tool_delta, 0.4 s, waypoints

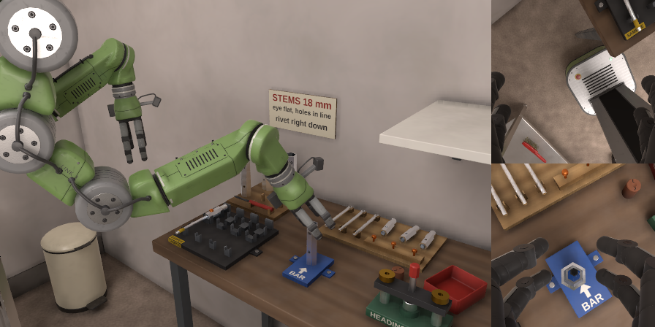R 141 486 841, 51 84 17, 32 0 -95, 45, tips 18 -31 147, 18 31 147, -18 31 146, -18 -31 147. L -313 388 1098, 9 99 -5, 23 -7 -97, 126, tips 18 74 147, 18 -74 147, -18 -74 147, -18 74 147. Base. Camera 603, -1 37 93, 100 4 0

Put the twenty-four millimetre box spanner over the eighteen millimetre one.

R522479465501500499500t500500500i500500500m500500500r500500500 L500500500
